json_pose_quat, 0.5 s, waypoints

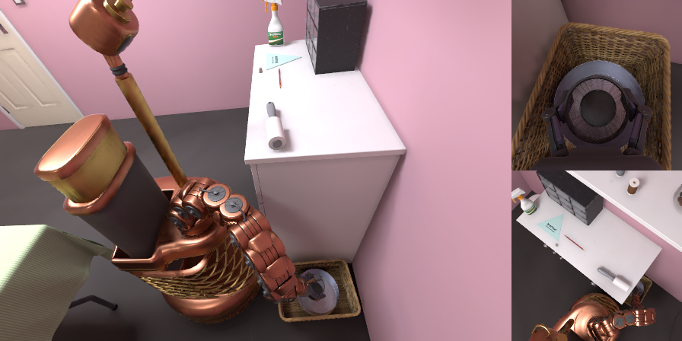R 539 -145 144, 66 22 -72, 31 -95 -1, 78. Camera 409 -482 1323, -12 67 -73, 99 3 -13
{"arm": {"position": [0.539, -0.145, 0.144], "rotation": [0.064, -0.916, -0.145, -0.369], "gripper": 0.078}}

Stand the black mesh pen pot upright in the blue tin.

{"arm": {"position": [0.538, -0.145, 0.090], "rotation": [0.061, -0.918, -0.142, -0.366], "gripper": 0.069}}
